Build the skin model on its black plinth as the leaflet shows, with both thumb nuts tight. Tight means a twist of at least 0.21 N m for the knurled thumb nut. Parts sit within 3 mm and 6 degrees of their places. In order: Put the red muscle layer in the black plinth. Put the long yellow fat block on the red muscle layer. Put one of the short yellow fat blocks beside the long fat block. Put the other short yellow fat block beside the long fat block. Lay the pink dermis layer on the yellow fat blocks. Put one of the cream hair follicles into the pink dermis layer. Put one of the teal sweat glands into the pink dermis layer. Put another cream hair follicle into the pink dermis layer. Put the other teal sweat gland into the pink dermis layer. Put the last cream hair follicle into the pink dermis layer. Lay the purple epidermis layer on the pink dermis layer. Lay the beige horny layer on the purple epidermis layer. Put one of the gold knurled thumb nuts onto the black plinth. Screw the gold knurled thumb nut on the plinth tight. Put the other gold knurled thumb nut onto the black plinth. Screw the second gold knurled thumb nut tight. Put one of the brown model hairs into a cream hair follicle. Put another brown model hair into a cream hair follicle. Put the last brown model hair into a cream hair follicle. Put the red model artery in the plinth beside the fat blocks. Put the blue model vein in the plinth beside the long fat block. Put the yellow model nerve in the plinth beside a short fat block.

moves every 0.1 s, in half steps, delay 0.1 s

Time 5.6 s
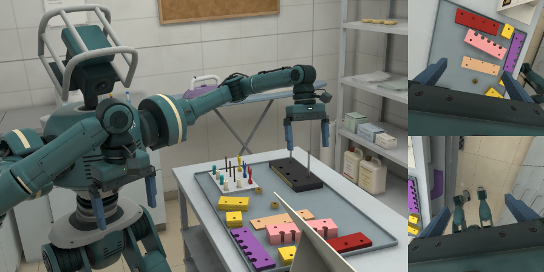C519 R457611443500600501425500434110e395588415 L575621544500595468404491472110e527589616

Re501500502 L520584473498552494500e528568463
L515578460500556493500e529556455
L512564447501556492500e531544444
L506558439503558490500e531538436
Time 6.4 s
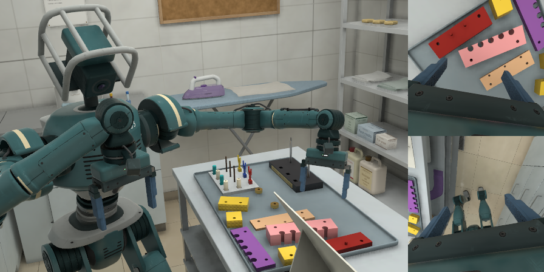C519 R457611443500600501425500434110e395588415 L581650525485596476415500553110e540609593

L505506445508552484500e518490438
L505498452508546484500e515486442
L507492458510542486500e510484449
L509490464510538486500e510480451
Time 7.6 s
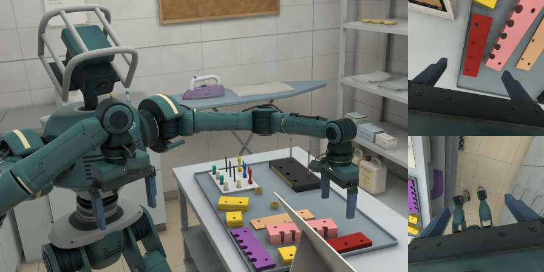C519 R457611443500600501425500434110e395588415 L585648504500600500473500596110e545602567

L501518502500500500460e501498502
L500538500500500500460
L500558500500500500460
L500570500502500499460
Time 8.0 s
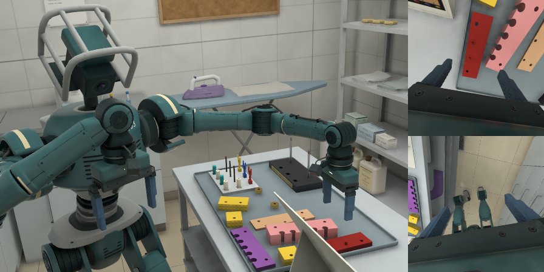C519 R457611443500600501425500434110e395588415 L585652505500600500473500596088e545603568

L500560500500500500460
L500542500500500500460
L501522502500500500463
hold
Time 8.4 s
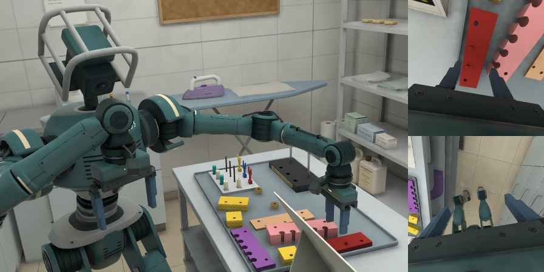C519 R457611443500600501425500434110e395588415 L585663505500600500473500596056e545608568

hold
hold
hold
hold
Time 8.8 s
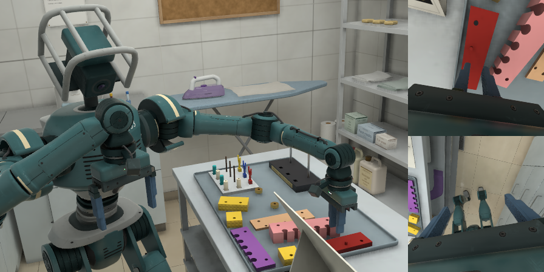C519 R457611443500600501425500434110e395588415 L585665505500600500473500596024e545608568

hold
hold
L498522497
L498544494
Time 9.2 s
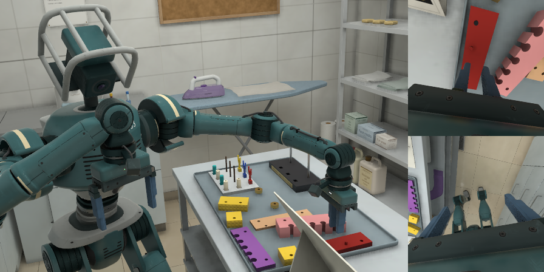C519 R457611443500600501425500434110e395588415 L585665505500600500473500596024e545608568

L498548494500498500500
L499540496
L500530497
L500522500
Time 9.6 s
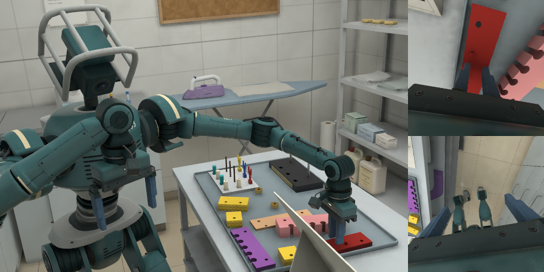C519 R457611443500600501425500434110e395588415 L585674504500600500472500596024e544612566

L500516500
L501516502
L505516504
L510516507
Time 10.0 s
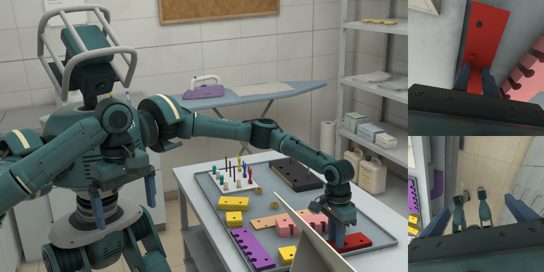C519 R457611443500600501425500434110e395588415 L585676504500600500472500596024e544613566

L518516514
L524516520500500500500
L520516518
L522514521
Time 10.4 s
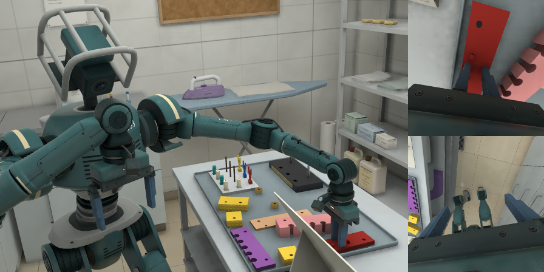C519 R457611443500600501425500434110e395588415 L587676505499600500472500596024e544613565

L513504511
L511490509500500500540
L517474507
L526462509
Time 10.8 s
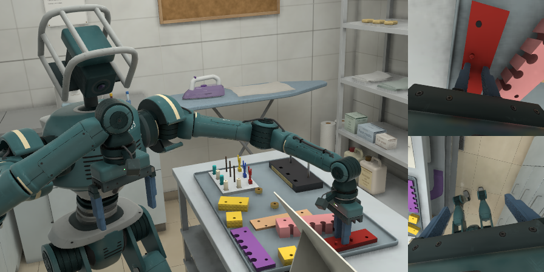C519 R457611443500600501425500434110e395588415 L590676508499600500472499596024e544612566

L527464508
L525474504
L517484503
hold
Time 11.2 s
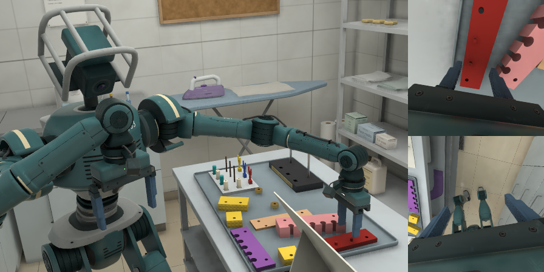C519 R457611443500600501425500434110e395588415 L596669509499600500472500596060e545609563

hold
hold
L501526502e500500497
L503550500500498497500e500512493
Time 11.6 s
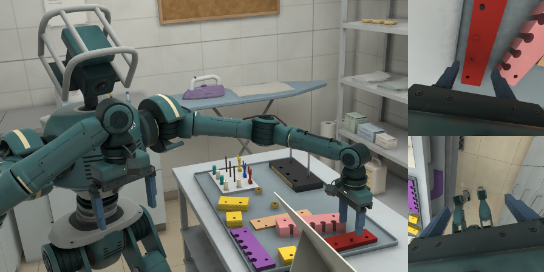C519 R457611443500600501425500434110e395588415 L597668509499600500472500596064e545609563

L503556500
L500546500502500499500
L501526502
hold
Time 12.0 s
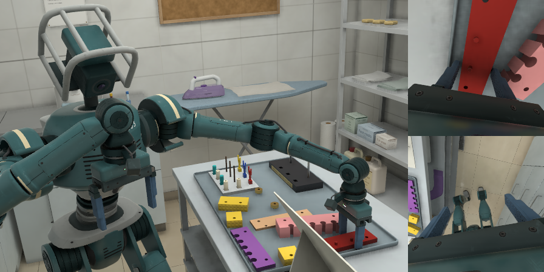C519 R457611443500600501425500434110e395588415 L597679510500600501472499596064e544612561

L500500500
L500500500500500500483
L500500500
hold
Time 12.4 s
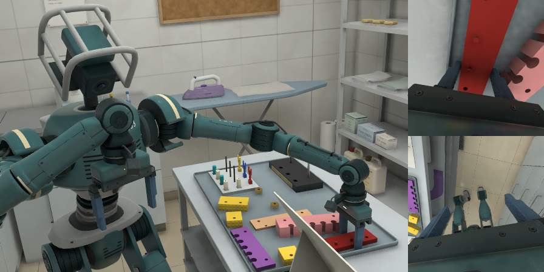C519 R457611443500600501425500434110e395588415 L597680510500600501472499596059e544613561

hold
hold
hold
L500500500500500500490
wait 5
L500478500
L498454501
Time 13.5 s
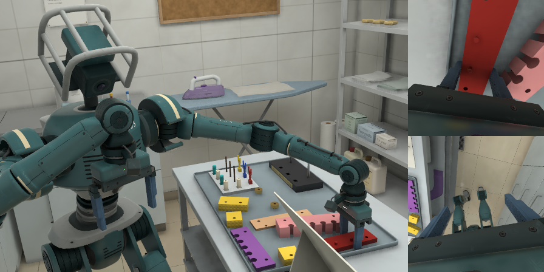C519 R457611443500600501425500434110e395588415 L597679510500600501472499596054e544613561

L500432510
L499424526500496500500
L498430556498482501500
L497444583498468501500
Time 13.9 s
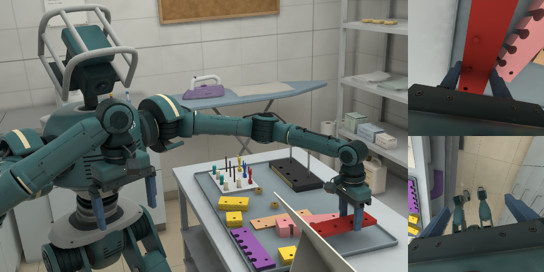C519 R457611442500600501425500434110e395588415 L597665513501600501469500595054e545608566

L498456607500460503500
L496462616501458502500
L495464621501456502500
L495464621498456501500
